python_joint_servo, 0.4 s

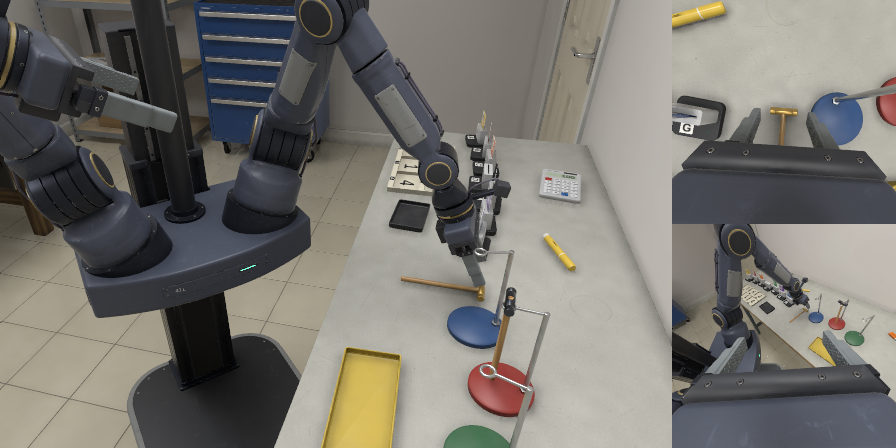R joints 10 8 16 79 38 95 98, 391 -110 460, -11 86 -50, 99 9 -7, 110. L joints -24 37 -60 114 28 11 173, 451 418 62, 32 30 -90, 69 -73 0, 66. Torso joints 479. Camera 967 -207 643, -72 43 -54, 51 86 0
right.servo_j([0.173, 0.132, 0.277, 1.378, 0.670, 1.666, 1.705])
right.gripper.move(0.110)
left.servo_j([-0.415, 0.646, -1.050, 1.996, 0.495, 0.192, 3.024])
left.gripper.move(0.066)
torso.move(0.479)

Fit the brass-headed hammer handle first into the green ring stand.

left.servo_j([-0.275, 0.706, -0.921, 1.970, 0.658, 0.115, 2.876])
